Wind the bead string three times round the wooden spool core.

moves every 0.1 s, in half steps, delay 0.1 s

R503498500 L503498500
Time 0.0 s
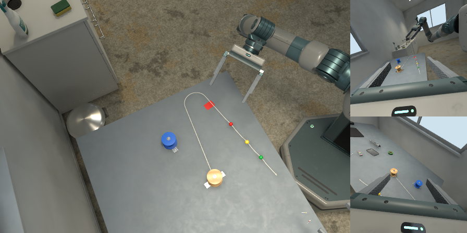C566 R515800403449550430415479548128e549832505 L597814292438507578578516561128e692869269

R503494500 L503494500
R503486500e500488500 L503486500e500488500
R504472501e500474500 L504474501e499476502
R504460501e502462501 L503460502e499462502
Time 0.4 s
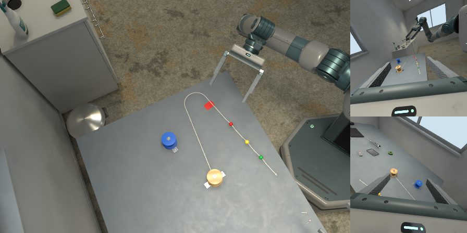C566 R515799403449550430415479548128e549831505 L597812292438507578578516561128e692868268

R504448501e498450499 L503450502e498452499
R502438501e494440498 L502438501e496444495
R502436501e494438498 L503438500e496442495
R503440500e496442499 L503442500e497446498
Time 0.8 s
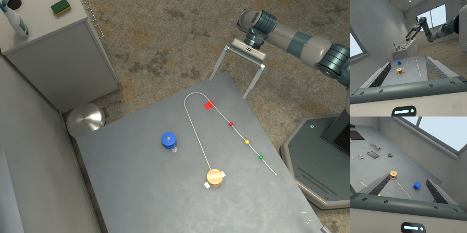C566 R515790403449550430415479548128e548823505 L597803292438507578578516561128e692860268

R504446501e498446499 L503448500e500450500
R504446501e498448499 L503448500e497450500
R504450501e500450500 L504450501e499452502
R503448500e500450500 L504448501e499450502
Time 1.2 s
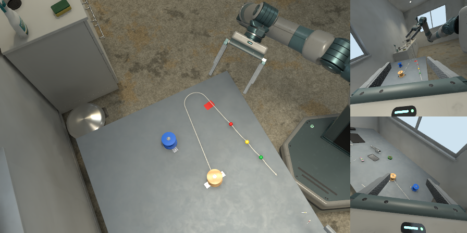C566 R515780403449550430415479548128e548813504 L597794292438507578578516561128e691851268

R503448500e502448501 L504448501e500450500
R504446501e500448500 L503446500e498448499
R504450501e500450500 L503450500e500450500
R504448501e500450500 L503448500e500450500
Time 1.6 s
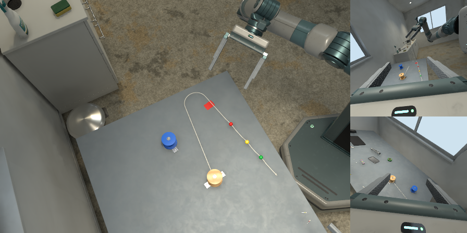C566 R515772403449550430415479548128e548804504 L597785292438507578578516561128e691842268

R503448500e500450500 L503450500e499450502
R503444500e500446500 L504446501e499448502
R503444500e500446500 L503446502e499446502
R503444502e500446500 L503444502e500446500
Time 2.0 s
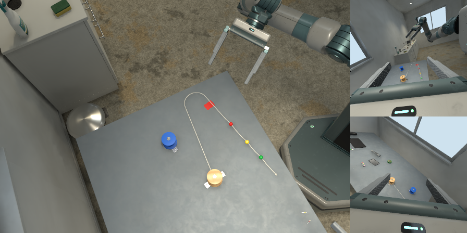C566 R515762403449550430415479548128e548795504 L597776292438507578578516561128e691833268

R503450502e502450501 L503450500e499450502
R504460501e506460502 L503460500e502456504
R503474500e506472502 L503474500e501470506
hold
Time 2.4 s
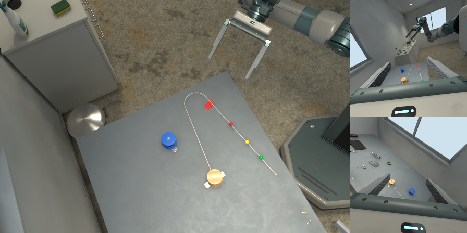C566 R515754403449550430415479548128e548787505 L597768292438507578578516561128e692824268

R504494501
hold
hold
hold
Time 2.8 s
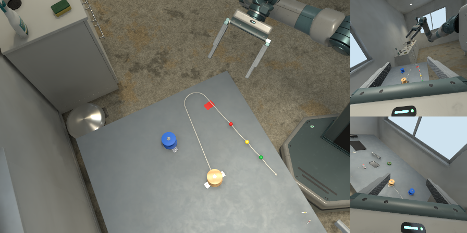C566 R515754403449550430415479548128e549785505 L597767292438507578578516561128e692822269

R498516503500498500460
R493542507500496497460
R487578511501492496460
R489604512500490493460
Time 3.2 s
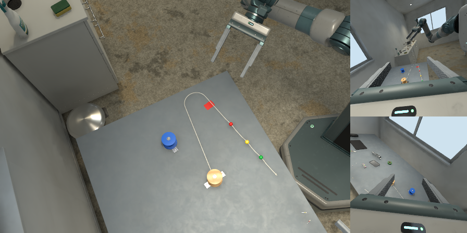C566 R514760404451551429413480546088e553792505 L597767292438507578578516561128e692822269

R495620511500488493460e580598508
R503624510500488493460e587594505 L504498501
R513624506502490494484e589586502
R517626504502490494500e590580498
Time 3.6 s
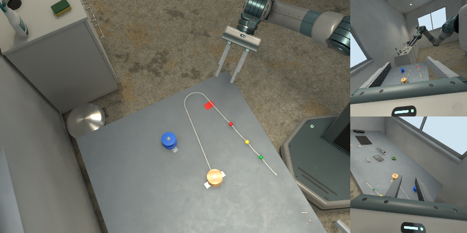C566 R513780406458552426410484540039e564806506 L597767292438507578578516561128e692822269

R519626504500488493500
R518626506501488491500
R513626506501488491500
R509626509503488492500
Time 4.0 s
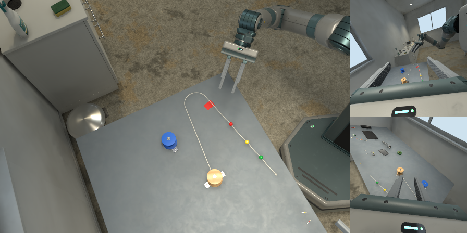C566 R515803406466555423406488533040e581820505 L597767292438507578578516561128e692822269

R506626509501488491500
R506626509501488491500
R505626506500490493500
R505626506502490494500
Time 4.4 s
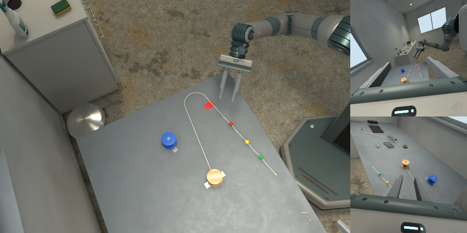C566 R516825408475556421404493526040e593828503 L597767292438507578578516561128e692822269

R505626506503488492500
R505624506503488492500
R505612506502490494500
R507598505502492494500
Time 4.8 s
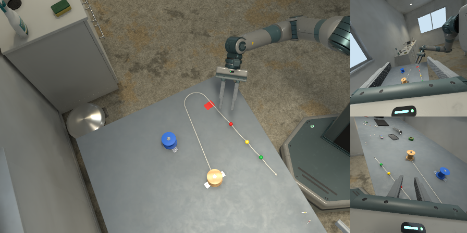C566 R516848408483558420402497519040e600833500 L597767292438507578578516561128e692822269

R505576503501494496500
R503554502502496497500
R502530501501498498500
hold
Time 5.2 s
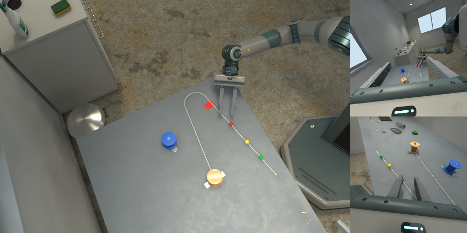C566 R517862409488559420401500515040e602836497 L597767292438507578578516561128e692822269

hold
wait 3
R504496501
hold
hold
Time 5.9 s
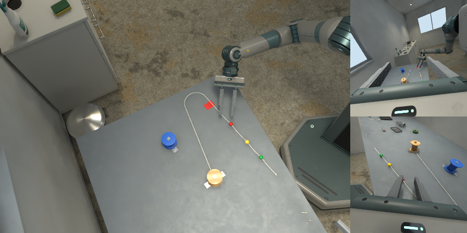C566 R517862409488559420401500515040e602836497 L597767292438507578578516561128e692822269

hold
R502522494500500500496
R501546488
R501562488
R501558491500498500500
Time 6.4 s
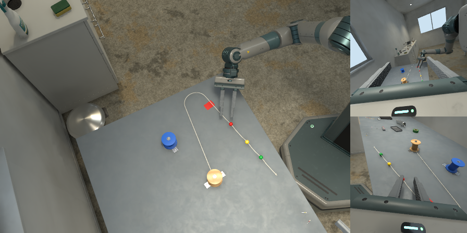C566 R517866408488559420401500515036e602837496 L597767292438507578578516561128e692822269

R501544496
R501532498
hold
R503516502503500500465
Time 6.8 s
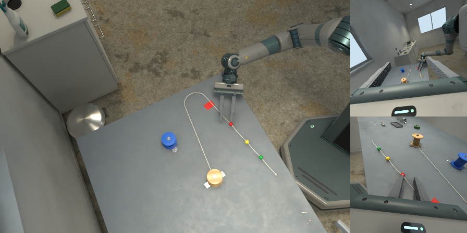C566 R517874407488558419401500514036e603839493 L598767292438507578578516561128e692822269

hold
hold
hold
hold
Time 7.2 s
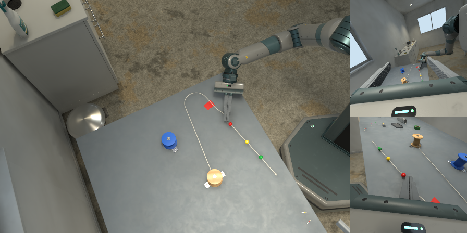C566 R517874407489558419401500514001e603839493 L598767292438507578578516561128e692822269

hold
R501512498
R501494496e498502496
R500468493e492498501
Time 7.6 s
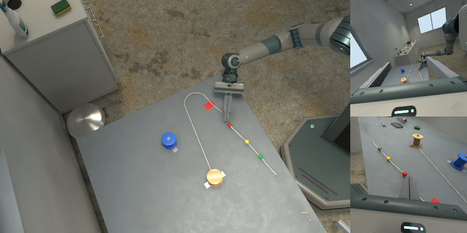C566 R517874407489558419401500514000e603839493 L598767292438507578578516561128e692822269

R501428481
R504392471
R508378457
R509378445
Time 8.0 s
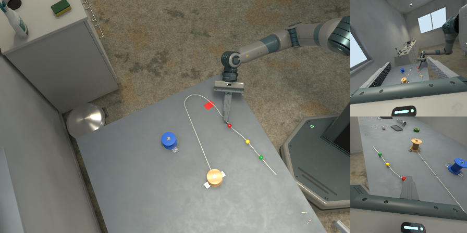C566 R517864404489559420401500514000e600838494 L597767292438507578578516561128e692822269

R509384435
R511388429
R513392423e420488475
R515394420
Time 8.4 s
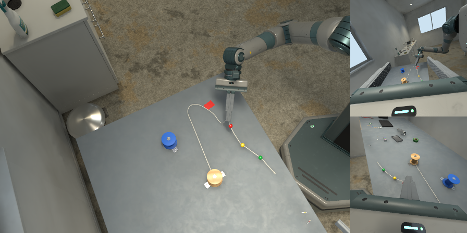C566 R518844393489560420401500514000e589834495 L597767292438507578578516561128e692822269

R516398416
R520400413
R522402410
R525406410
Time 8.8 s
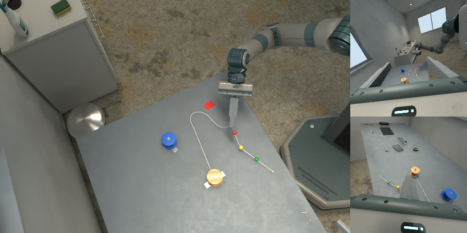C566 R520826379489559420401500514000e572831489 L597767292438507578578516561128e692822269

R529408408
R530412409
R532420417
R532430427
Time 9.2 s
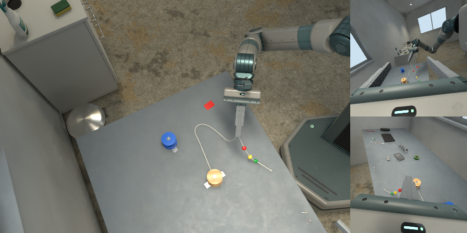C566 R525808360489560421401500514000e548821475 L597767292438507578578516561128e692822269

R529446445
R526460460
R516478477
R510488490
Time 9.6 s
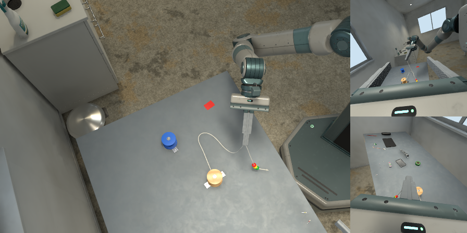C566 R529800351489560421401500514000e540817467 L597767292438507578578516561128e692822269

hold
hold
hold
hold
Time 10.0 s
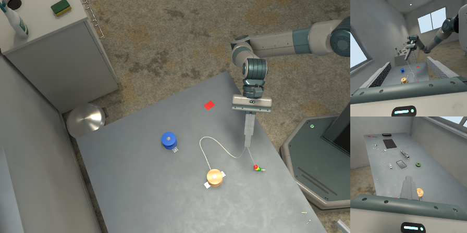C566 R530798350489559420401500514000e539817465 L597767292438507578578516561128e692822269

hold
hold
R503500502
hold
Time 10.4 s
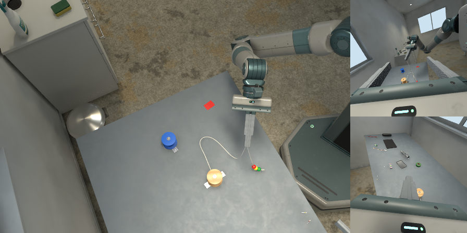C566 R530798350489559420401500514000e539817465 L597767292438507578578516561128e692822269

hold
R503498500
hold
hold
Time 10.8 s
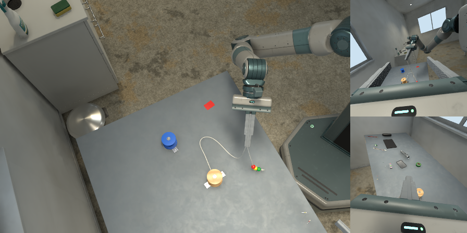C566 R530799350489559420401500514000e539817465 L597767292438507578578516561128e692822269

hold
hold
hold
hold
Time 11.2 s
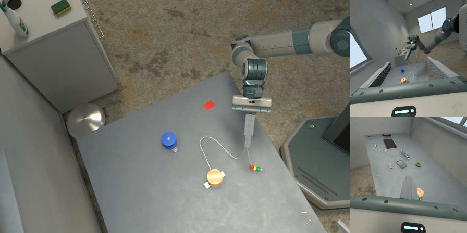C566 R530799350489559420401500514000e539817465 L597767292438507578578516561128e692822269

hold
hold
hold
hold
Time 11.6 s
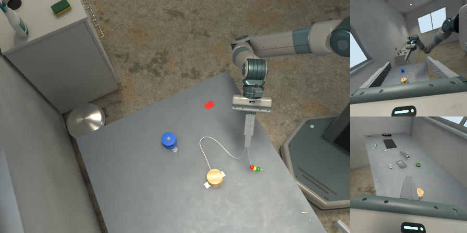C566 R530799350489559420401500514000e539817465 L597767292438507578578516561128e692822269

hold
hold
hold
hold
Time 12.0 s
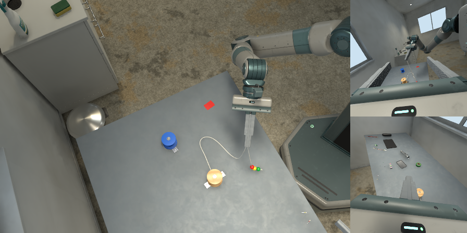C566 R530799350489559420401500514000e539817465 L597767292438507578578516561128e692822269

hold
hold
hold
hold
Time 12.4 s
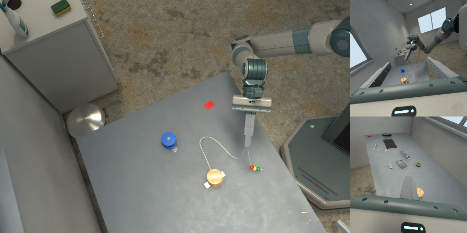C566 R530799350489559420401500514000e539817465 L597767292438507578578516561128e692822269

hold
hold
hold
hold
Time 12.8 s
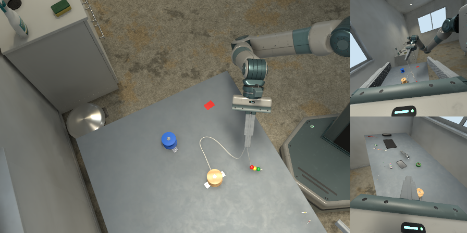C566 R530799350489559420401500514000e539817465 L597767292438507578578516561128e692822269

hold
hold
hold
hold
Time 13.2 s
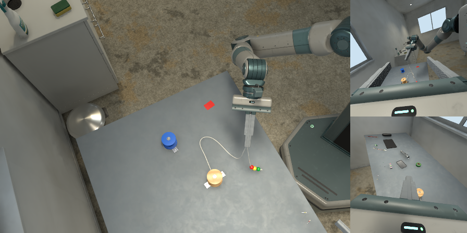C566 R530799350489559420401500514000e539817465 L597767292438507578578516561128e692822269

hold
hold
hold
hold
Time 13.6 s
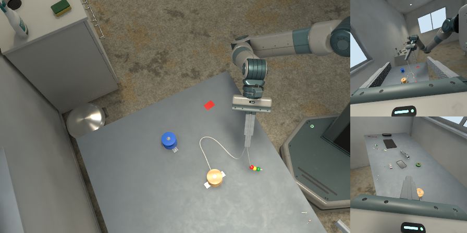C566 R530799350489559420401500514000e539817465 L597767292438507578578516561128e692822269

hold
hold
hold
hold
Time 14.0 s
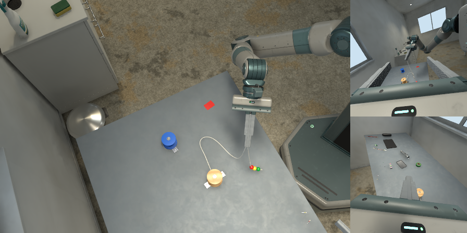C566 R530799350489559420401500514000e539817465 L597767292438507578578516561128e692822269

hold
hold
hold
hold
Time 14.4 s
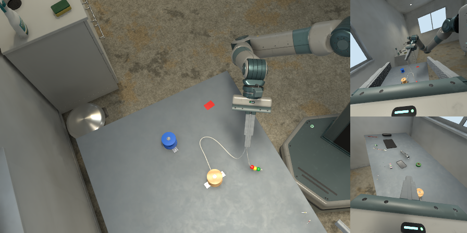C566 R530799350489559420401500514000e539817465 L597767292438507578578516561128e692822269

hold
hold
hold
hold
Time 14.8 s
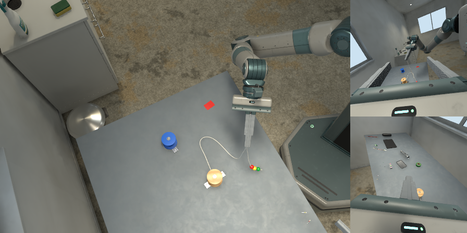C566 R530799350489559420401500514000e539817465 L597767292438507578578516561128e692822269

hold
hold
hold
hold
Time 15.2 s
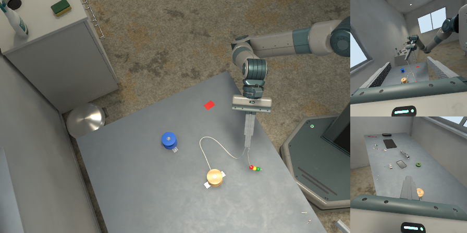C566 R530799350489559420401500514000e539817465 L597767292438507578578516561128e692822269

hold
hold
hold
hold
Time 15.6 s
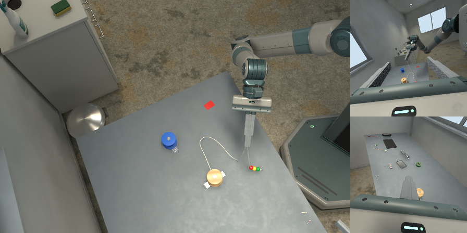C566 R530799350489559420401500514000e539817465 L597767292438507578578516561128e692822269

hold
hold
hold
hold
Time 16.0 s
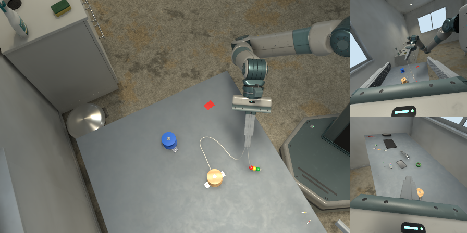C566 R530799350489559420401500514000e539817465 L597767292438507578578516561128e692822269

hold
hold
hold
hold
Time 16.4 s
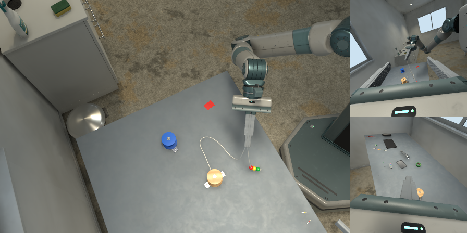C566 R530799350489559420401500514000e539817465 L597767292438507578578516561128e692822269

hold
hold
hold
hold
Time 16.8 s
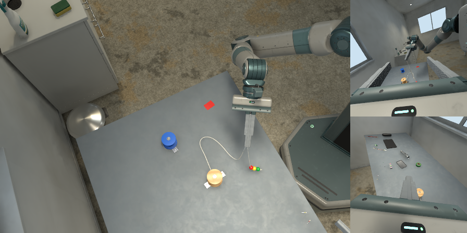C566 R530799350489559420401500514000e539817465 L597767292438507578578516561128e692822269

hold
hold
hold
hold
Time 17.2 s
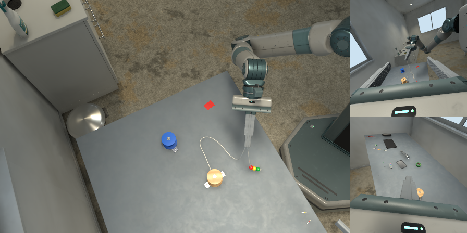C566 R530799350489559420401500514000e539817465 L597767292438507578578516561128e692822269

hold
hold
R496506519
R488516541e531516539
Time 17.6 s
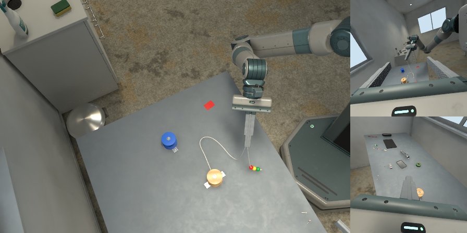C566 R530799350489559420401500514000e539817465 L597767292438507578578516561128e692822269

R479532571
R475546590
R474558602500498500500
R477564604
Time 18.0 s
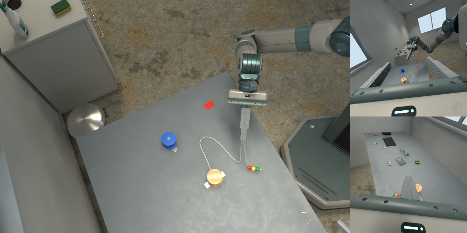C566 R527804360489559420401500514000e548821476 L597767292438507578578516561128e692822269

R481568602
R485572600502498501500
R488578597
R489582595
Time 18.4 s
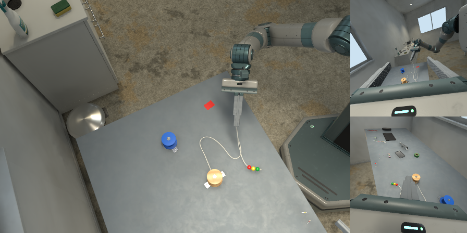C566 R523816378490559420401500512000e567827489 L597767292438507578578516561128e692822269

R491586592500498500500e598530528
R493590589e591526520
R494594581e583522515
R494598577e573516511
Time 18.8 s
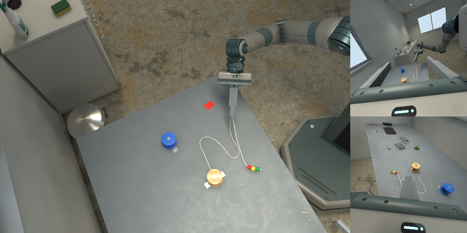C566 R521831394491558419401500511000e585833495 L597767292438507578578516561128e692822269

R496602568503498500500e564514506
R496606561
R497600549502498501500
R498590538
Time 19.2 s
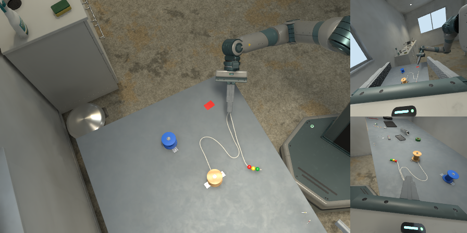C566 R519849407492558419400500510000e598835496 L597767292438507578578516561128e692822269

R498570523
R500552514503500500540
R500528507
R500512503
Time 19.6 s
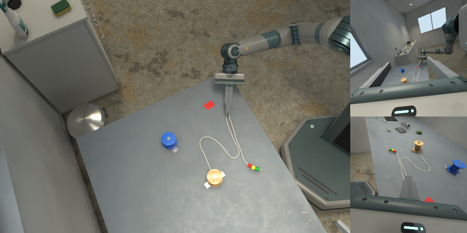C566 R519863412493559419400500509012e603837495 L597767292438507578578516561128e692822269

R502500501500500500500
hold
hold
hold
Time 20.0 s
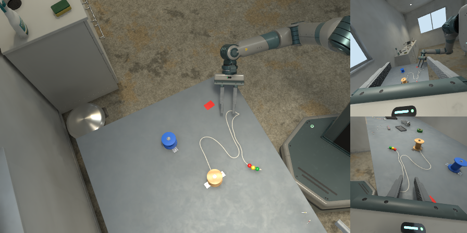C566 R519865412493559419400500509040e603838495 L597767292438507578578516561128e692822269

R508490479500498500500
R514482453500496500500
R525478417499492502500e478518472
R533480391499490502500e471526458
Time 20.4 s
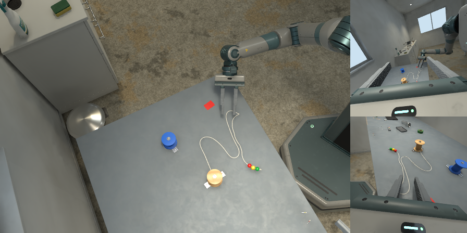C566 R519863409494559419400501508040e602838494 L597767292438507578578516561128e692822269

R538486375499490502500e467532447
R538490370500490500500e461530441
R539496369500488500500e461532433
R538500370499488502500
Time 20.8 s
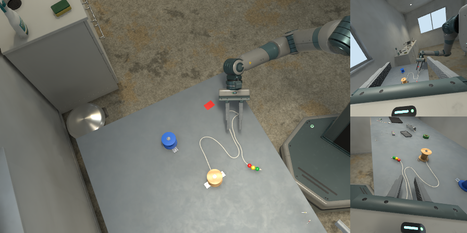C566 R525861388498559419400500502040e596843486 L597767292438507578578516561128e692822269

R535506382499490502500
R530508399499492502500
R524508421498494499500
R518508444498494499500
